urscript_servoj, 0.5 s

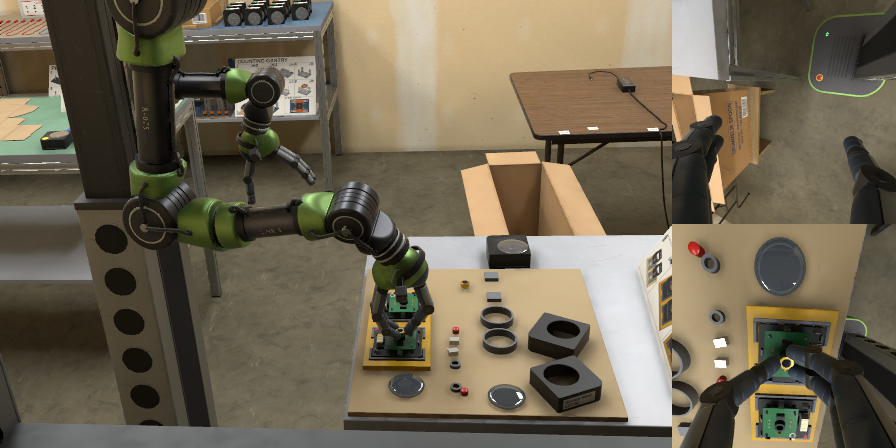R joints 11 -15 117 15 -64 158, 424 -264 989, 0 0 -100, -99 -16 0, 6, tips 0 -12 144, 12 11 146, -12 11 146. L joints 0 -57 145 0 -108 0, 136 220 1031, 34 0 -94, -94 0 -34, 126, tips 0 75 145, 12 -74 147, -12 -74 147. Torso joints 811. Base. Camera 489 -1397 1762, -13 88 -45, 99 11 -6
servoj([0.1991, -0.2656, 2.0361, 0.2549, -1.1219, 2.7537]) # right
rq_move(243) # right
set_thumb([0.000, -0.012, 0.144]) # right
set_index([0.012, 0.011, 0.146]) # right
set_middle([-0.012, 0.011, 0.146]) # right
servoj([0.0042, -0.9914, 2.5240, 0.0002, -1.8868, -0.0072]) # left
rq_move(0) # left
set_thumb([0.000, 0.075, 0.145]) # left
set_index([0.012, -0.074, 0.147]) # left
set_middle([-0.012, -0.074, 0.147]) # left
set_torso([0.811])
set_base([0.000, 0.000, 0.0000])

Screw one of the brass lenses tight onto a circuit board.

servoj([0.3267, -0.1276, 1.9144, 0.7019, -1.6839, 1.7664]) # right
rq_move(234) # right
set_thumb([0.000, -0.014, 0.144]) # right
set_index([0.012, 0.013, 0.146]) # right
set_middle([-0.012, 0.013, 0.146]) # right
